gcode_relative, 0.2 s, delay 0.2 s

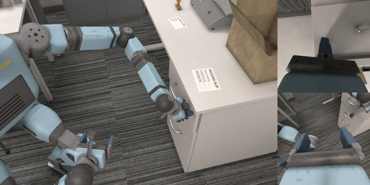R 461 133 269, -39 84 -37, 91 42 0, 90. L 645 522 94, 47 52 -71, -57 80 21, 0. Camera 841 -119 1001, -39 53 -75, 84 54 -5

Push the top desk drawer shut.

T2 G91 G1 X0.6 Y0.5 Z-0.1
